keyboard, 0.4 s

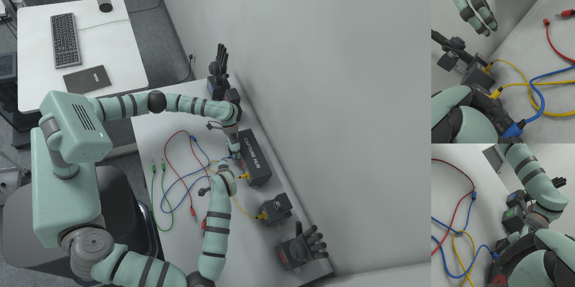R 109 942 410, 24 97 8, -5 -7 100, 23, tips 13 22 104, 18 57 106, 3 57 106. L 158 1028 534, 11 99 -13, -39 16 91, 13, tips 14 -25 105, 18 -51 105, 4 -51 105. Base. Camera 1872, 7 86 50, 100 -8 0

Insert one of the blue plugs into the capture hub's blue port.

L> a13 s4 i1 q10 l6 z6 thumb 0 4 0 index 0 -2 0 middle 0 -3 0
